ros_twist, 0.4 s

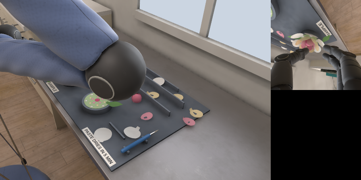R 388 -159 142, 63 20 -75, -42 90 -11, 44, tips 0 -34 176, 15 33 178, -15 33 178. Base. Camera -132 -900 634, 69 41 -60, 53 -85 3

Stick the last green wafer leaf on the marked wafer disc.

twist: {linear: {x: -0.007, y: 0.156, z: -0.060}, angular: {x: 1.02, y: -0.08, z: -0.99}}
gripper: {position: 0.044}
thumb: {thumb_x: 0.000, thumb_y: 0.000, thumb_z: 0.000}
index: {index_x: 0.000, index_y: 0.000, index_z: 0.000}
middle: {middle_x: 0.000, middle_y: 0.000, middle_z: 0.000}
cmd_vel: {linear: {x: 0.000, y: 0.000}, angular: {z: 0.000}}
